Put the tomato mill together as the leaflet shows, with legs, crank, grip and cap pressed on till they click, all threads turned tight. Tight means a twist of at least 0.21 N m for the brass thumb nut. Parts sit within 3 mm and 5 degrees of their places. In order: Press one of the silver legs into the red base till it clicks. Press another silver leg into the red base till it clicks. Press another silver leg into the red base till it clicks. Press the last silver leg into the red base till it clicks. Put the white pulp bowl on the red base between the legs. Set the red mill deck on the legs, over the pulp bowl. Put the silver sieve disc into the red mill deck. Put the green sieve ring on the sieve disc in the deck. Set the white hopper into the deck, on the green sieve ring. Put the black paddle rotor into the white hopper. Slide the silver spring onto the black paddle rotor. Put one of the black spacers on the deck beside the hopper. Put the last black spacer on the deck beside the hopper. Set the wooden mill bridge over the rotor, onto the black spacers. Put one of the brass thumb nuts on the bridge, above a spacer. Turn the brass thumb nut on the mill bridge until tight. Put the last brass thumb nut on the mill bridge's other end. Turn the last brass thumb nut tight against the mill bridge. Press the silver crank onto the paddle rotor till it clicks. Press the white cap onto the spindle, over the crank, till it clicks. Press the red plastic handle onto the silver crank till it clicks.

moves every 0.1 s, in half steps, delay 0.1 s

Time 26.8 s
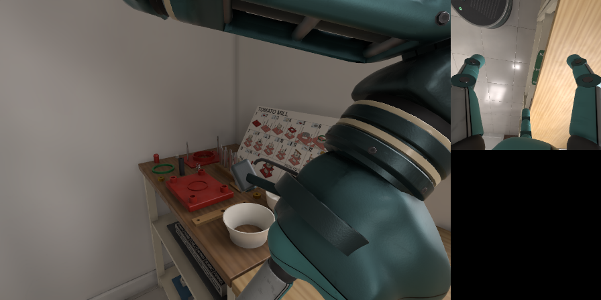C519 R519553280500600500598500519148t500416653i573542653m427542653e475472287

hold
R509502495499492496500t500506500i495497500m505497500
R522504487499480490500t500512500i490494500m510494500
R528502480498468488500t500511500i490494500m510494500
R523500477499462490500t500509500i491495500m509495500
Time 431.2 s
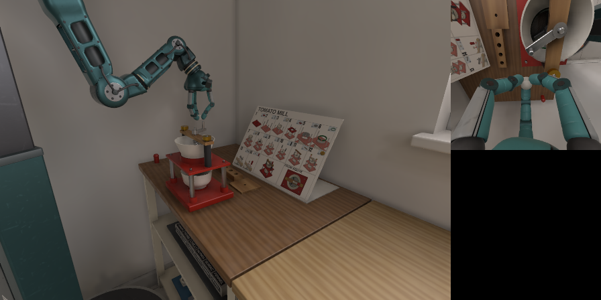C519 R476539463500600501400500501013t500486651i513508651m486508651e415514427

R490464400
R491484419498504500500
R492504441
R496520468
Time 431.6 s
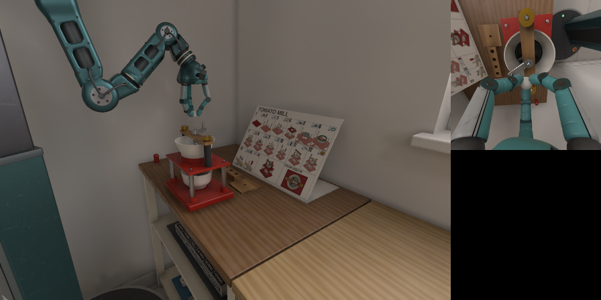C519 R474534443500600500400500505013t500486651i513508651m486508651e410516419

R499526490
R500520500
hold
hold
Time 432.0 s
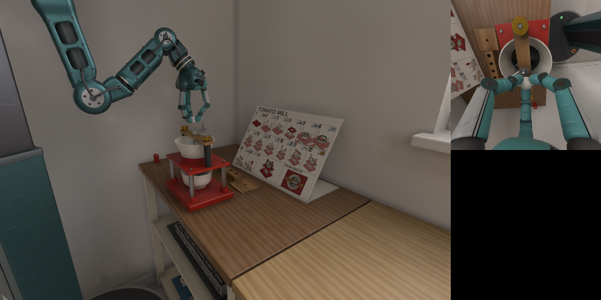C519 R474538442500600499400500505013t500486651i513508651m486508651e408517417

hold
hold
R506506499i481490489m520488487
R512514496502500500500
R510520497
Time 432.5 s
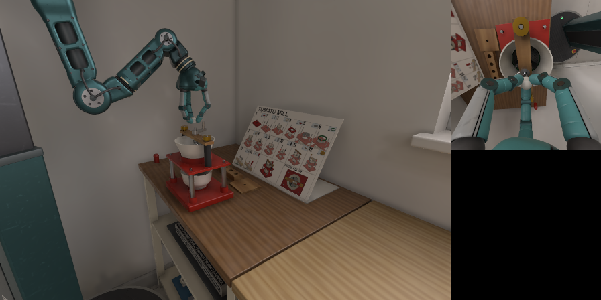C519 R475539441500600500400500505013t500486651i513508651m486508651e408517417

R504524497i481490489
R500524500i481490488
R498520500i481490488
R498512500i481491489
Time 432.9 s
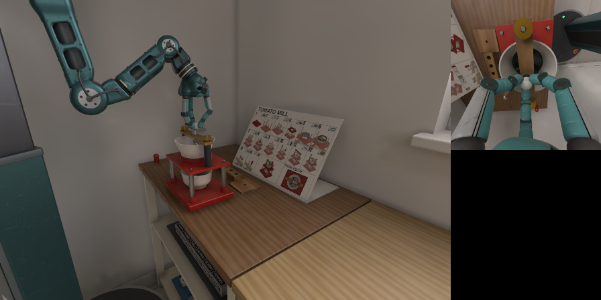C519 R475543441500600500400500505013t500486651i513507651m486508651e406517416

Ri481491489
Ri481491489
Ri481491489
Ri481491489
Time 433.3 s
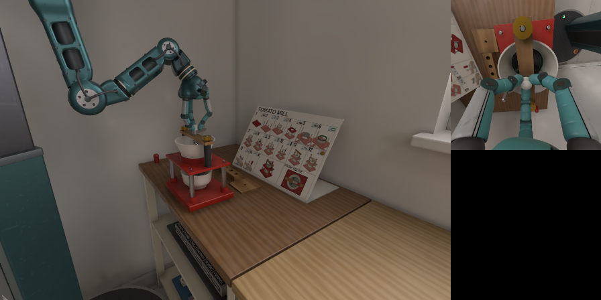C519 R475544441500600500400500505013t500486651i513508651m486508651e405517416

Ri481491489
Rt500523486i471485479m530483477
Rt500531478i462480466m538478464
R500504500t500532477i462479465m539478463
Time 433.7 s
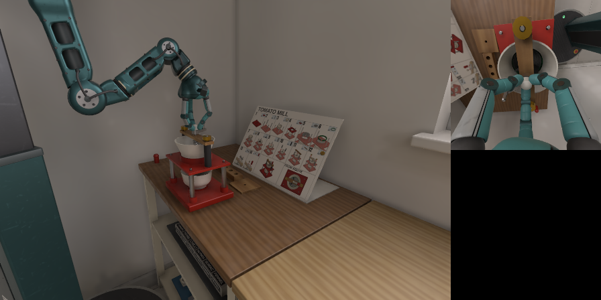C519 R475544441500600500400500505012t500487651i513507651m486508651e405517416

R500512500500500502500i462480465
R500518500498500502500t500530478i463480465
R498524500498500502500i463480466
R498526500i463480467m540477463
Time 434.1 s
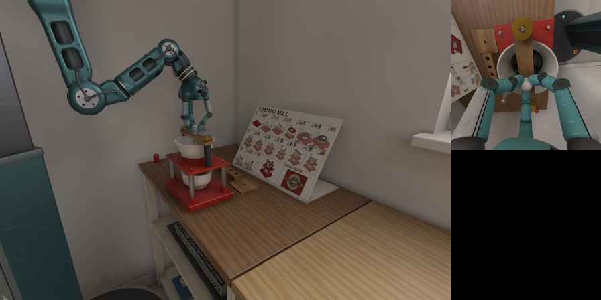C519 R475545441500600500400500505011t500488650i512507650m486508651e405517416

R498526500499500504500t500530478i463479466m539478464
hold
hold
R498516502500500502500
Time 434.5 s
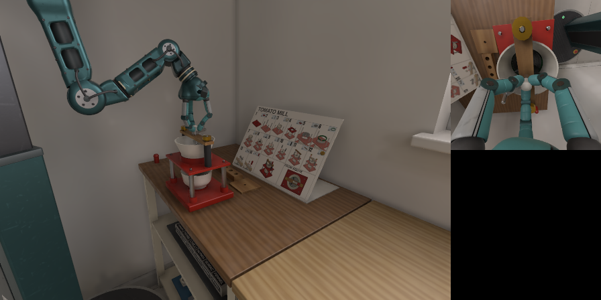C519 R475545441499600500400499505011t500488650i512507649m486508650e406517416

R500508502
R500502502500500500500
R500496502
hold
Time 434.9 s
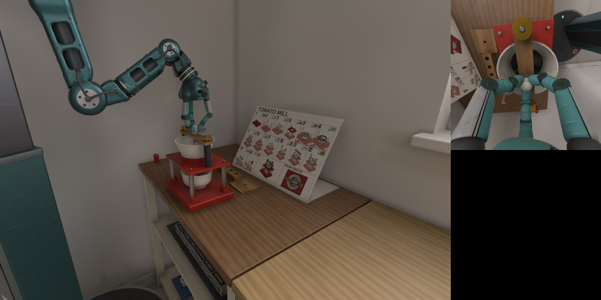C519 R475545441499600500400499505011t500488650i512507650m486508651e405517416

hold
hold
Rt500517491i479488486m523487486
Rt500501500i499500500m501500500
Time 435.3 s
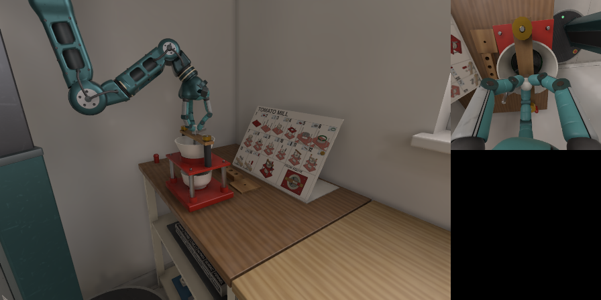C519 R475545441499600500400499505012t500488650i512507650m486508651e405517416

Rt500499500i501500500m499500500
Rt500499499
R500500500t500499499i500500499m499500499
Rt500498499i501501499m499501499
Rt500492500i506504500m494504500
Rt500490501i508505501m492504501
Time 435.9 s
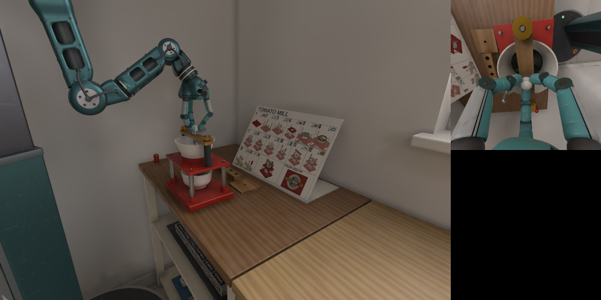C519 R475545441499600500400499505019t500483650i515509650m483510651e405517416

Rt500492502i507504502m495503501
hold
hold
hold
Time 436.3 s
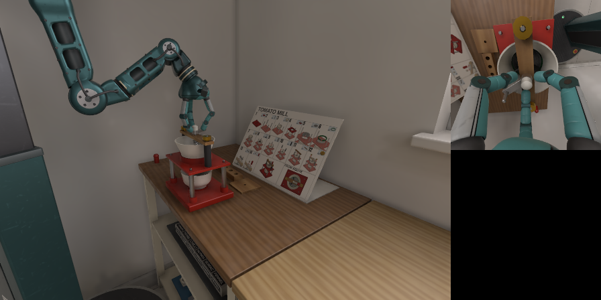C519 R475545441499600500400499505036t500474652i523513652m477513652e406517416

R500486500
R498472500
R491462507502496498500
R476462515502492500500t500499500
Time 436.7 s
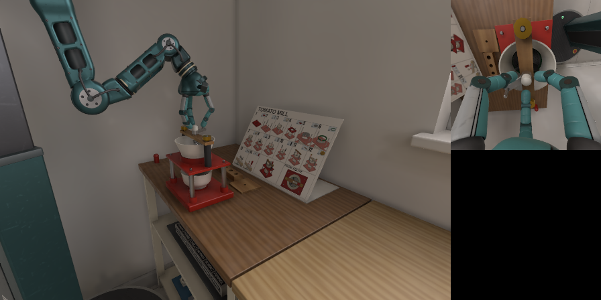C519 R475540441500600500400500504036t500474652i523513652m477513652e407517417

R448482531500480500500
R423506545502470500500m499501500
R407520555502466500500
R403522558502464498500t500499500i501501500
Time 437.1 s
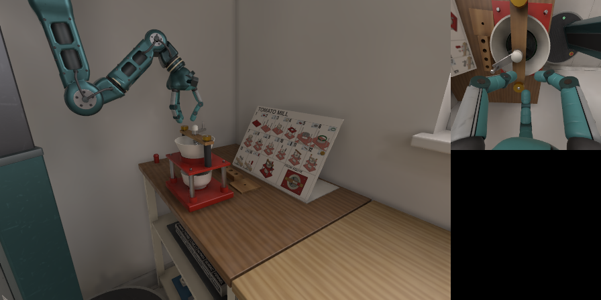C519 R460539450500600501401500485037t500473652i523513652m477513652e399517413

R408524561504464497500
R414528562504464499500m499501500
R421532568504464499500
R427536571502464500500t500499500i501501500
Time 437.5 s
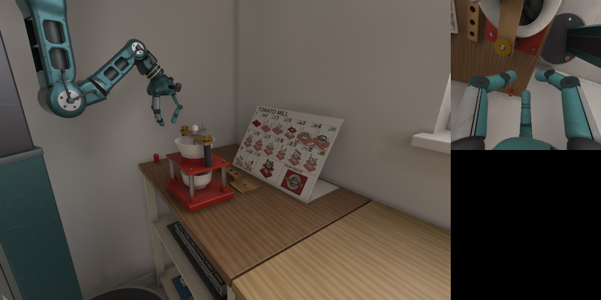C519 R442545464502600503409503459039t500472652i524514652m476514652e393517405

R434540578502466500500
R441544583504466499500t500499500
R447548586504466497500
R456552589504466497500t500499500m499501500
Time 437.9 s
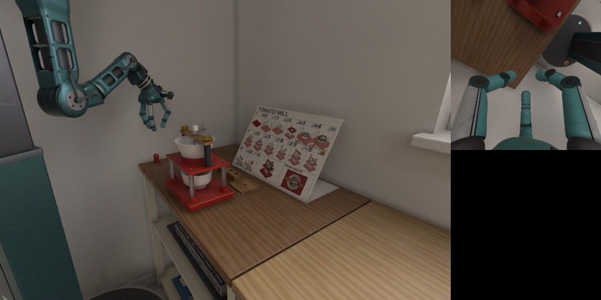C519 R429554481503600504422505438041t500471652i525514652m475514652e395517407

R462556592504468499500i501500500
R467558595504468499500t500499500
R467558597502468498500
R469558595501468496500
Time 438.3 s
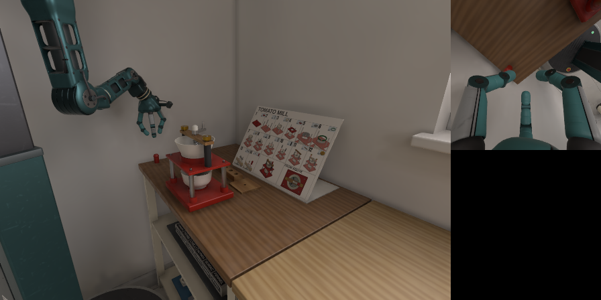C519 R421566500503600506439506421043t500470652i525515652m474515652e397517418

R474562586504472497500
R480564571504476497500
R488568546502484500500
R493570525502492500500
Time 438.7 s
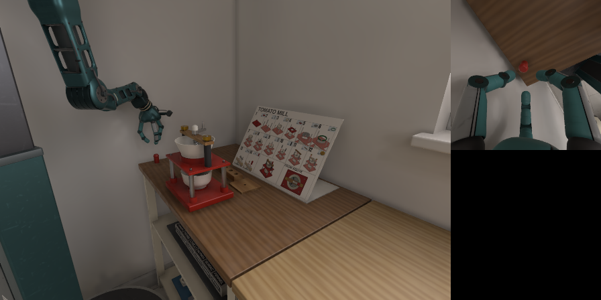C519 R416579515504600507454508411043t500470652i525515652m474515652e398515430

R499558510
R500538502
R502520500
hold
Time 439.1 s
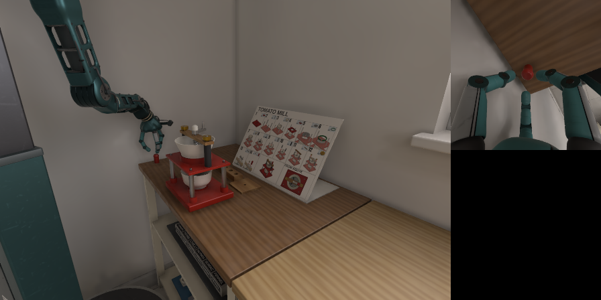C519 R416588516504600507455508411043t500470652i525515652m474515652e399515433

hold
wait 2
R502510500
R502522500
R502538502
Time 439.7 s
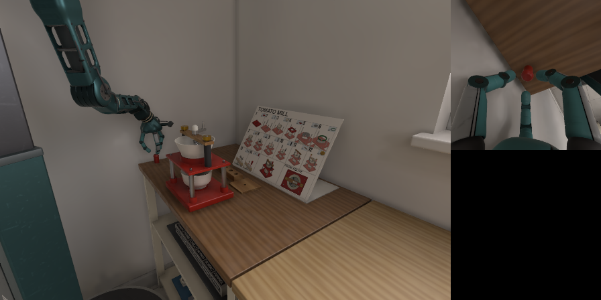C519 R416589516504600508455509411043t500470652i525515652m474515652e399515433

R502550502t500502500i498499500m502499500
R502544500t500505500i496498500m504498500
R500530500i496498500
R500514500t500505500i496498500m504498500
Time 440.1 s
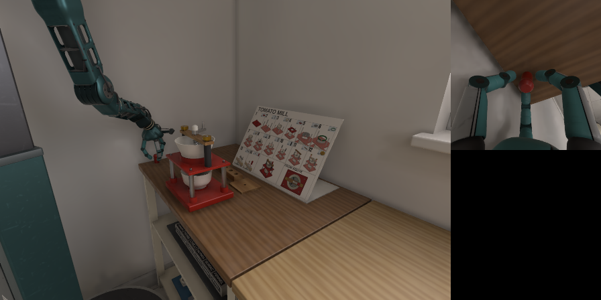C519 R416598516504600507455508411039t500472652i524514652m476514652e399513437

Rt500505500i496498500m504498500
Ri496498500m504498500
Rt500505500i496497500m504498500
R500500500t500505500i496497500m504498500
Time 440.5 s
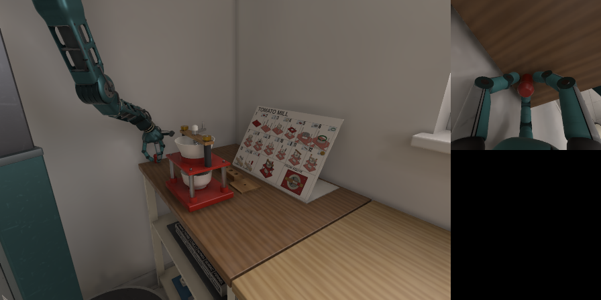C519 R416600516504600508455509411027t500479652i519511652m481511652e399513438

Ri496497500m504498500
Rt500505500i495497500m504498500
Rt500504498i494497497m505497497
Rt500513494i484491490m516491491
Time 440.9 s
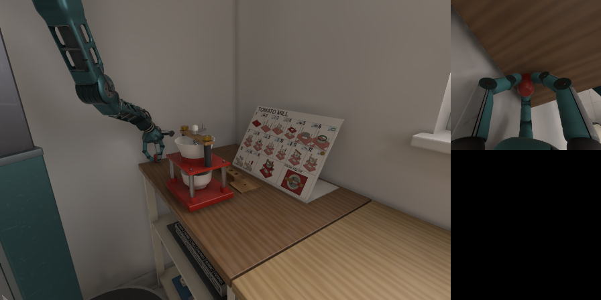C519 R416600516504600508455509411020t500483653i516509653m483510653e399513438

R500498500t500520488i474485481m525485482
R500486500t500522487i472484480m527484481
R500470500m526485482
R502450500t500520488
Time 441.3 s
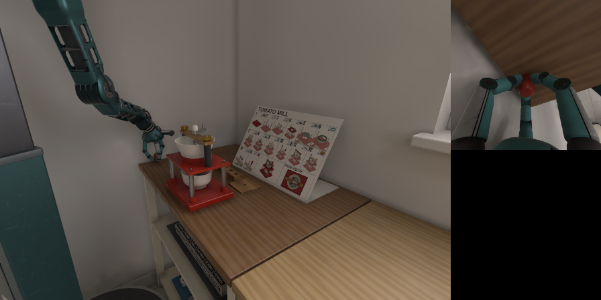C519 R416598516504600508455509411016t500485651i515509652m485508651e399514436

R505432495500502500500i472484480
R514430486500510502500
R525434476500518502500
R537442464498526502500
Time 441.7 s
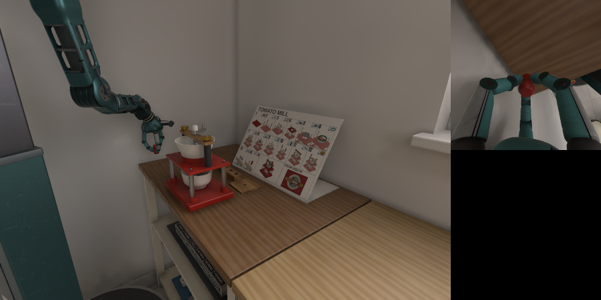C519 R418586515504600508452509413016t500485651i515509652m485508651e399515431

R548448455498534502500
R554450450498538502500
R557452448498540502500
R557452446498540502500
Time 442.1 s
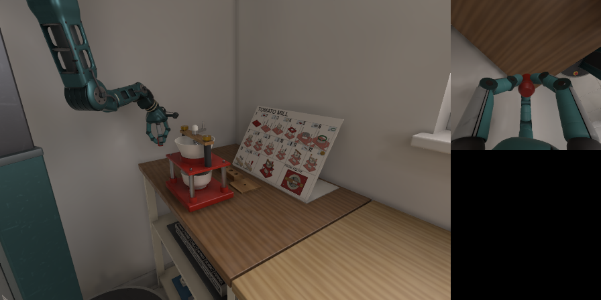C519 R429573505503600507431507428016t500485651i515509652m485508651e399517423

R557452446498540502500
R557452446496540501500
R557452448496540501500
R559452447498540500500
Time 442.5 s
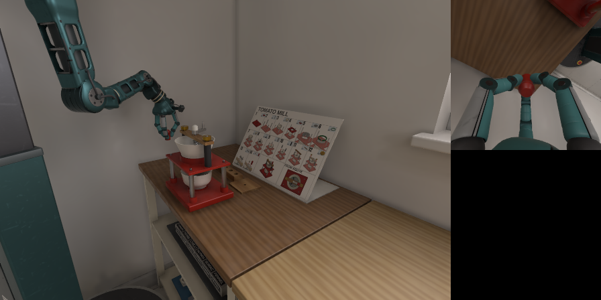C519 R441563493503600504413505452016t500485651i515509652m485508651e400517421

R557452448498540502500
R557452448498538500500
R557452448498538500500
R557452446498540500500
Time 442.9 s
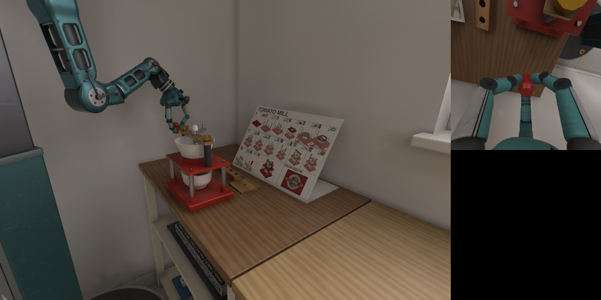C519 R453553481503600503402504479016t500485651i515509652m485508651e403517422

R557452448498540500500
R557452448496540501500i472484479m526486483
R557452448496540501500
R557452446498540500500
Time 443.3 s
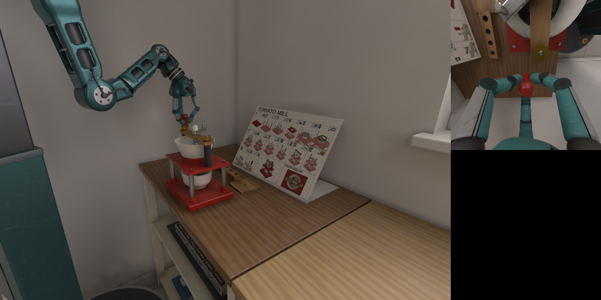C519 R463544471503600502400503505016t500485651i515509652m485508651e407516425

R557452446498540500500m526487483
R555452448498538500500m526487483
R552458452498534498500m526487483
R536478467498524498500m526487483
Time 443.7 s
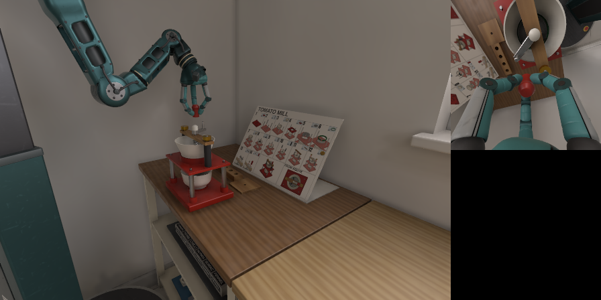C519 R477532458503600500407503537016t500485651i515509652m485509651e419512430

R520496481498514500500m526487483
R507504493498506500500m526487483
Rm526487483
Rm526487483
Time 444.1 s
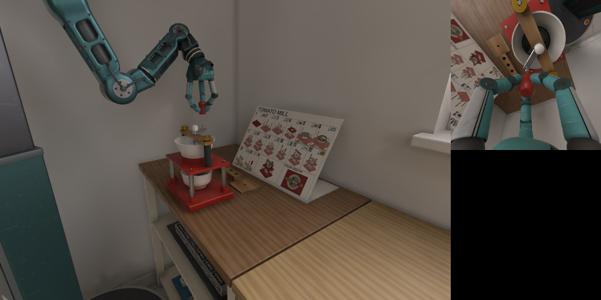C519 R481531454503600499411503545016t500485651i515509652m485509651e421512430

Rm526487483
Rm526487483
Rm526487483
Rm526487483
Rm526487483
R500500498m526487483
R501508494m526487483
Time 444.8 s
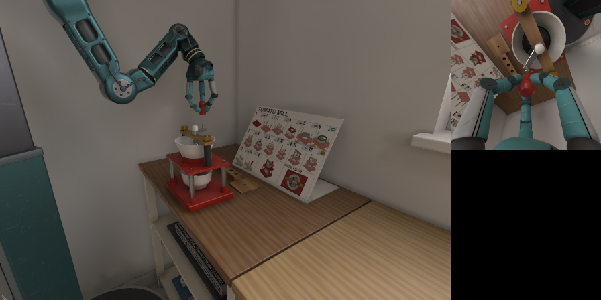C519 R481531454503600498411503545016t500485651i515509652m485509651e421512430

R501516492498500500500m526487483
R501524494m526487483
R499526496i471484479m526487483
R500526498m526488483
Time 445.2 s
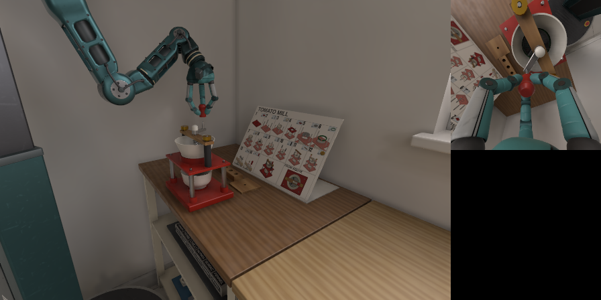C519 R481535453503600498411504545016t500485651i515509652m485509651e419513428

R500522500m526488483
Rm526488483
Rt500519489m526488483
R500500500m526488484
